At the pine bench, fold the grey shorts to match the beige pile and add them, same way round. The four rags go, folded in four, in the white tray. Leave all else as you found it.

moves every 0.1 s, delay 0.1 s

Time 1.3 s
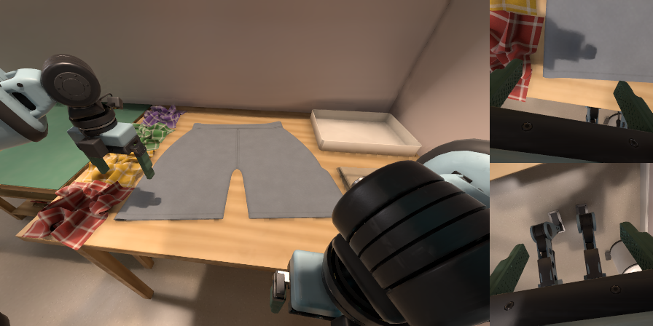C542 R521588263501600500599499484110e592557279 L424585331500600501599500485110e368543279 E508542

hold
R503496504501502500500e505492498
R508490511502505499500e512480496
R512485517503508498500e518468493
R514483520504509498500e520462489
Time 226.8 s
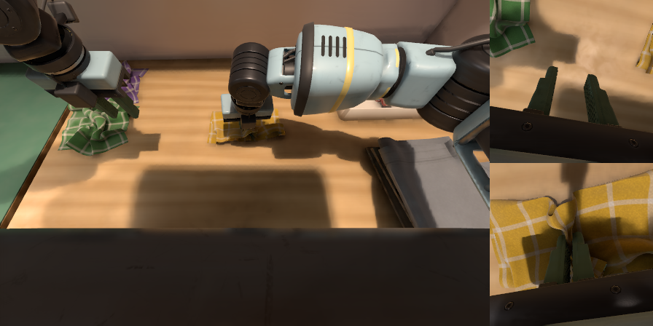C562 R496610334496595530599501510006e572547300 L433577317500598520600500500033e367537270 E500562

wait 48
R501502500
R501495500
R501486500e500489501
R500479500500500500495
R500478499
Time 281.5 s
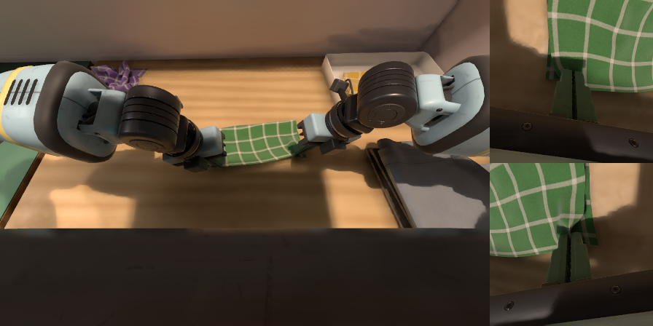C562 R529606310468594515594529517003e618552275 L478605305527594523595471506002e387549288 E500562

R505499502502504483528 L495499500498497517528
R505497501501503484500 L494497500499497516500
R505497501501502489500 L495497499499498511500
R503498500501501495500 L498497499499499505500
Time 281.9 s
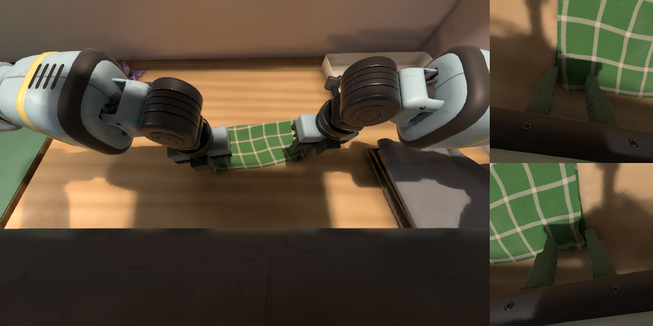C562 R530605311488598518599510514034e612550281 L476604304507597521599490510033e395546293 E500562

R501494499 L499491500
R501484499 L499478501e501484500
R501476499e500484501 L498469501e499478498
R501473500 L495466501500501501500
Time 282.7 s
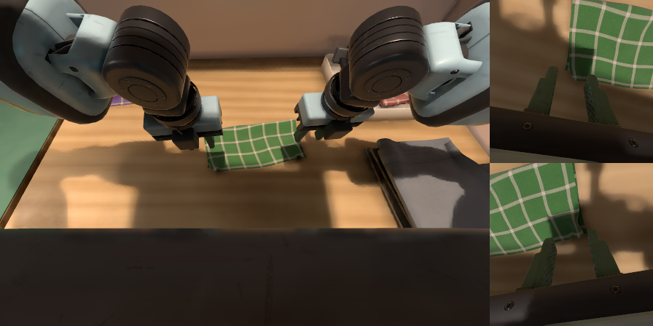C562 R530591311493597521599504513039e609541284 L470586306501598521600497509033e393534291 E500562

R476489504503501499503 L469486512500502501500
R475491505503500499500 L468489511500502502500
R475493505503500499504 L468491510500503502500
R475495506504501499500 L467493510e476498481
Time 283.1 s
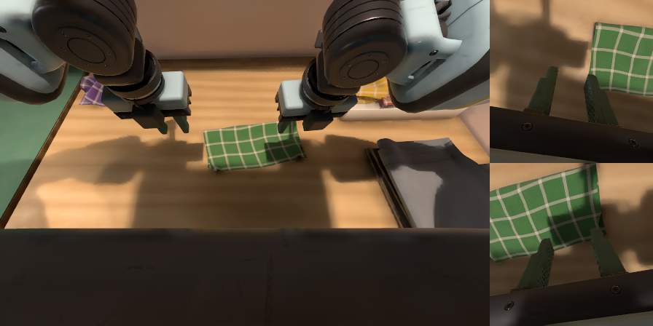C562 R520586313495597526599502512045e599538290 L457580311500598520600499506033e383532284 E500562

R474499506503500499506 L466495509500502500500e477498478
R474503505 L466496508500502500500
R475507506500500500505e477499509 L467497508500502500500
R477509506e476502508 L467497507500502500500
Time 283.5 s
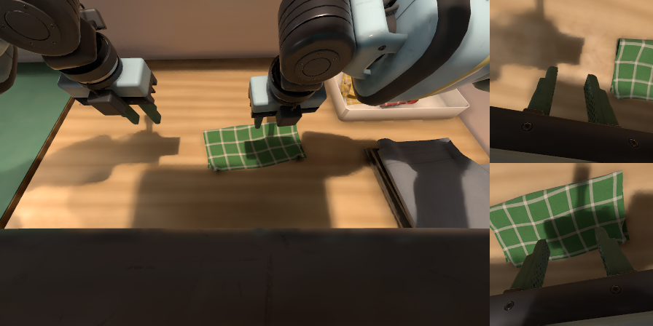C562 R509585316496596529599500512055e588537295 L443578315500598520600500502033e372532275 E500562

R482508504e482504506 L474499505
L487500502
R499501501
L501499500
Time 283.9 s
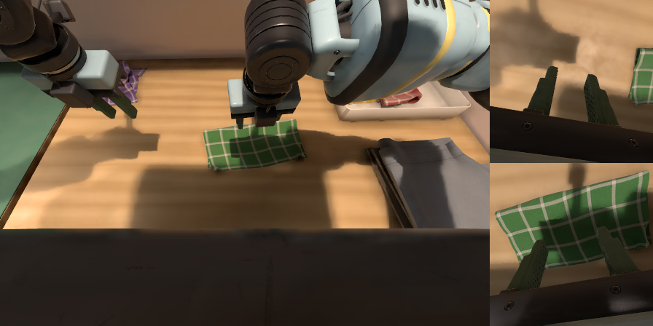C562 R502588317497596529599500512060e581538298 L432577317501598520600499500033e366533268 E500562

R500500500
R500507500
R500521501
R501532502500499500500 L500500500500501500500
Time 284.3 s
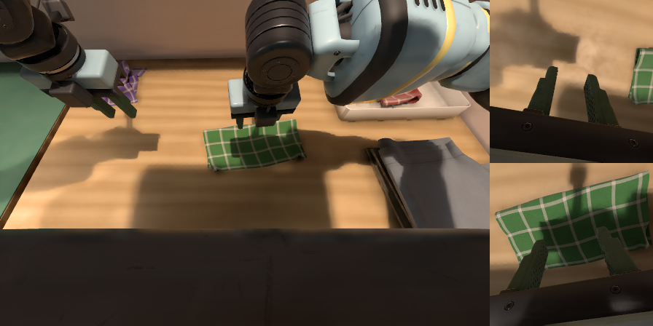C562 R502590318496596529599500512060e581540298 L432576317500598520600500500033e366533268 E500562

R501535502
R500535501e500517499
R500535500e499516499
R500527500
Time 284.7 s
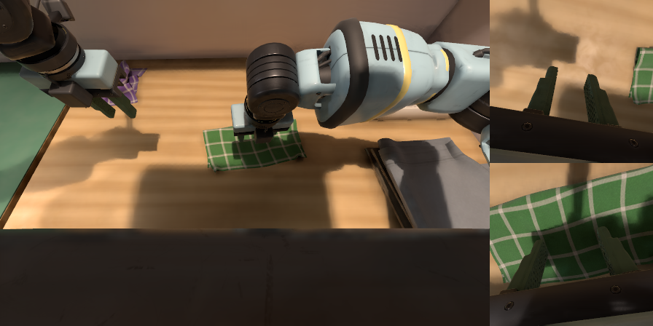C562 R502605318496596529599500513060e581548297 L432577317500598520600500499033e366533268 E500562

R500513500 L500501500
hold
R500504500500499500490
R500504500500500500490
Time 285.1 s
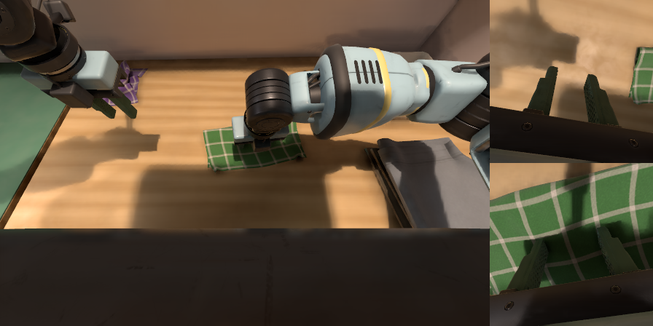C562 R502609318496595530599500513061e581550298 L432577317500598520600500499033e366533268 E500562

R500504500499500501490
R500504500499500501500
R501504500499500500492
hold
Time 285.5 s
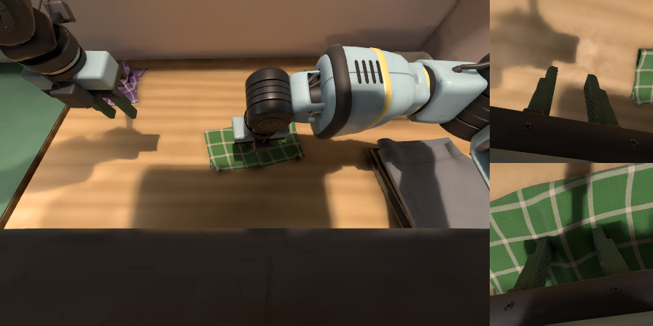C562 R502609318496595530599500514044e581550298 L432577317500598520600500499033e366534268 E500562

R500504500500500501503
hold
R501504500499500500490
R501504500499500500490
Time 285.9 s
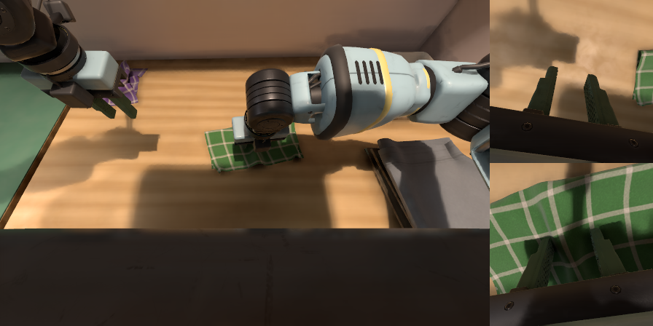C562 R502609318496595530599500514046e581550297 L432577317500598520600500499033e366534268 E500562

hold
hold
R500504500500500500490
R500504500500500500490
